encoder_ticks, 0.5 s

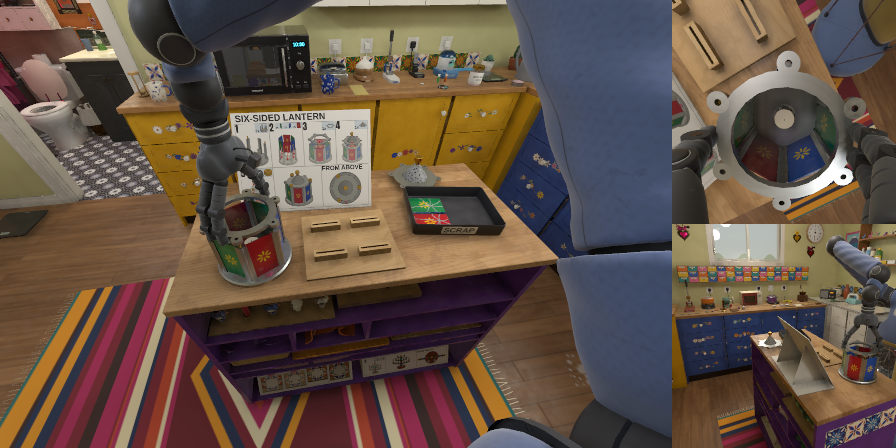R joints 127 8 -112 109 -65 30 44, 630 112 165, -1 -3 -100, -83 56 0, 148, tips 0 -87 177, 15 84 179, -15 84 178. Torso joints 574. Camera 138 -17 555, 72 -13 -68, -18 -98 0
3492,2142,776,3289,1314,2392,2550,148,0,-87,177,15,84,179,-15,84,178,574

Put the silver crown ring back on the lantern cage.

3490,2143,775,3291,1315,2388,2552,133,0,-63,182,15,67,183,-15,65,182,574
